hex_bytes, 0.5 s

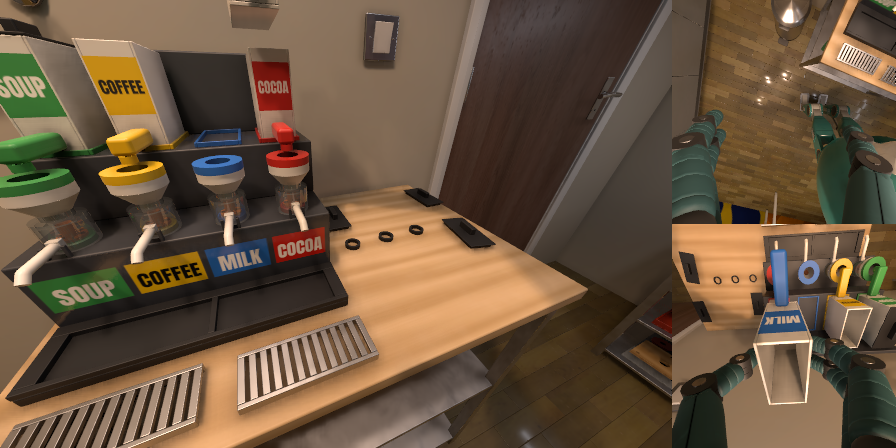R -101 -192 370, -7 98 20, -94 0 -35, 48, tips 0 -33 145, 12 32 146, -12 33 147. L -364 -76 -174, 0 100 0, 79 0 61, 126, tips 0 75 145, 12 -74 147, -12 -74 147. Base. Head -38 31. Camera 285, 0 52 85, 100 0 0

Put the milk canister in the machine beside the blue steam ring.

82CB33BAE800800800BC1800800800800800800800800800800800800800800800000800800800800800800800800800800800800800800
